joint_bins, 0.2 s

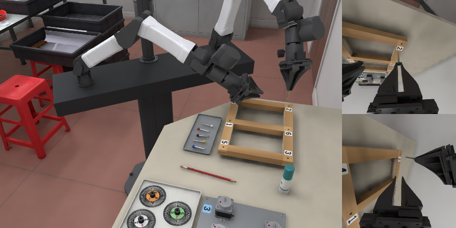R joints 50 58 59 5 85 85, 460 267 109, 47 71 -53, 26 46 85, 15. L joints -14 18 100 34 75 -24, 481 374 118, 51 -15 -85, 24 97 -2, 8. Camera 1215 -276 703, -77 22 -60, 32 95 -5

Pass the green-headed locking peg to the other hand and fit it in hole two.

133 139 116 119 136 123 49 126 137 121 133 130 121 13
